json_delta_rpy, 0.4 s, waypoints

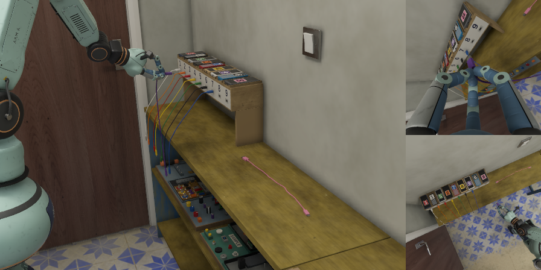R 519 286 1076, 84 18 -50, -51 1 -86, 0, tips 0 -7 146, 9 3 147, -6 2 148. Base. Camera 10 -1189 1460, 38 85 -37, 90 -43 -5

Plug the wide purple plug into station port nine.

{"arm": {"position": {"x": 100.7, "y": -8.2, "z": -107.8}, "thumb": {"thumb_x": 0.0, "thumb_y": 4.0, "thumb_z": -1.9}, "index": {"index_x": -9.8, "index_y": -3.4, "index_z": -5.0}, "middle": {"middle_x": 9.9, "middle_y": -5.1, "middle_z": -5.9}}}
